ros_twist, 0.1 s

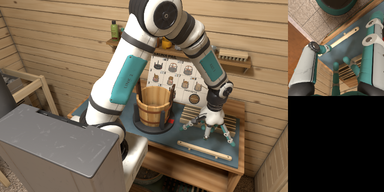R 389 -304 161, 0 1 -100, 100 -2 0, 45, tips 0 -32 146, 110 -36 132, 17 24 146, -18 24 146, -110 -36 132. Base. Camera -260 -272 819, 73 31 -61, 38 -92 -1

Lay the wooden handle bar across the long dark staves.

twist: {linear: {x: 0.010, y: -0.011, z: -0.108}, angular: {x: 0.00, y: 0.00, z: 0.00}}
gripper: {position: 0.049}
thumb: {thumb_x: 0.000, thumb_y: 0.000, thumb_z: 0.000}
index: {index_x: 0.000, index_y: 0.000, index_z: 0.000}
middle: {middle_x: 0.000, middle_y: 0.000, middle_z: 0.000}
ring: {ring_x: 0.000, ring_y: 0.000, ring_z: 0.000}
little: {little_x: 0.000, little_y: 0.000, little_z: 0.000}
cmd_vel: {linear: {x: 0.000, y: 0.000}, angular: {z: 0.00}}
